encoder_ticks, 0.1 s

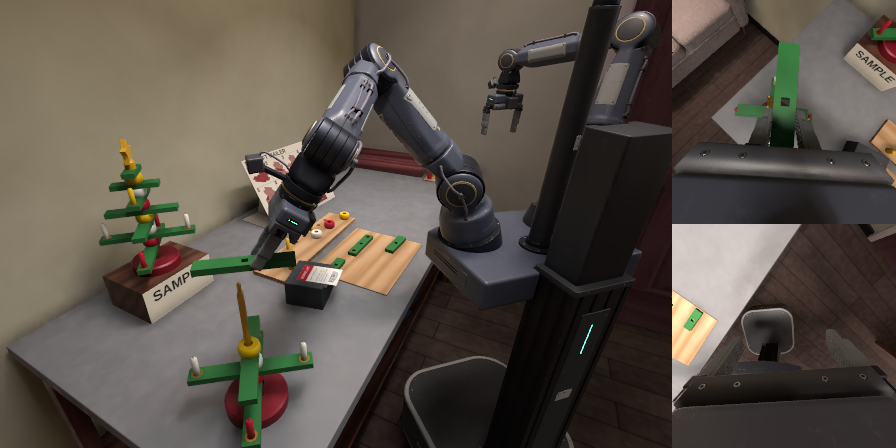R joints -10 12 9 97 -21 79 24, 407 -180 376, 0 0 -100, 0 -100 0, 110. L joints 61 23 -82 91 75 63 103, -116 707 331, 6 57 -82, 99 -11 0, 29. Torso joints 576. Base. Camera -653 719 656, 86 -24 -45, -28 -96 -1
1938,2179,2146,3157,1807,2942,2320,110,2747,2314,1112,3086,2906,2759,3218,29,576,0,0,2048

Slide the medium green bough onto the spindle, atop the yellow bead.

1937,2179,2146,3157,1807,2942,2320,110,2769,2321,1125,3076,2912,2767,3216,0,576,0,0,2048
